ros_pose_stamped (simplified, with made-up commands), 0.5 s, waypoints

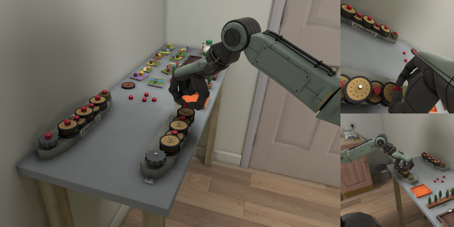R 554 -39 809, 1 -1 -100, 99 -10 1, 3, tips 22 39 128, 25 70 130, 8 54 75, -13 51 67. Base. Camera 185 562 1198, 50 -70 -51, -80 -59 3
pose: {position: {x: 0.5535, y: -0.0395, z: 0.8091}, orientation: {x: 0.742, y: 0.671, z: 0.000, w: 0.005}}
gripper: {position: 0.0031}
thumb: {thumb_x: 0.0222, thumb_y: 0.0394, thumb_z: 0.1284}
index: {index_x: 0.0248, index_y: 0.0696, index_z: 0.1299}
middle: {middle_x: 0.0084, middle_y: 0.0536, middle_z: 0.0753}
ring: {ring_x: -0.0133, ring_y: 0.0512, ring_z: 0.0670}
base: {forward: 0.0000, left: 0.0000, turn_left: 0.000}

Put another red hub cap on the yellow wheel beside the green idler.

pose: {position: {x: 0.5526, y: -0.0378, z: 0.8062}, orientation: {x: 0.742, y: 0.671, z: 0.000, w: 0.001}}
gripper: {position: 0.0001}
thumb: {thumb_x: 0.0229, thumb_y: 0.0432, thumb_z: 0.1270}
index: {index_x: 0.0254, index_y: 0.0660, index_z: 0.1284}
middle: {middle_x: 0.0084, middle_y: 0.0533, middle_z: 0.0760}
ring: {ring_x: -0.0133, ring_y: 0.0513, ring_z: 0.0669}
